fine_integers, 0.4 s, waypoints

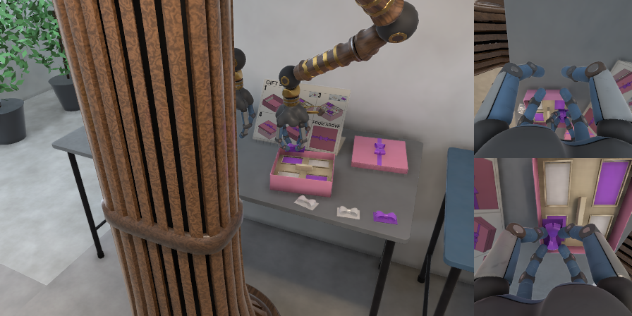R 519 -137 114, 7 -7 -100, -82 57 -9, 37, tips 0 -27 178, 27 0 178, 1 29 178, -29 -1 178. L 438 71 174, 0 0 -100, 56 83 0, 54, tips 0 37 179, 37 0 179, 0 -37 179, -36 0 179. Base. Camera -765 -524 858, 77 38 -52, 43 -90 -3
51938,-13657,11439,-14413,27565,-1442,3709,0,-2749,17827,2691,-9,17770,64,2919,17780,-2925,-104,17838,43842,7135,17397,9224,30018,-38,5362,0,3665,17884,3654,2,17886,24,-3657,17857,-3625,-42,17916,0,0,0

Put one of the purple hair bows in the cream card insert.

51363,-13369,10853,-14447,27593,-1389,3533,0,-2731,17819,2625,-9,17742,-41,2761,17718,-2732,-25,17752,43908,7140,17368,9224,30026,-19,5374,0,3630,17884,3719,2,17909,24,-3714,17933,-3664,-41,17929,-17,-16,-2
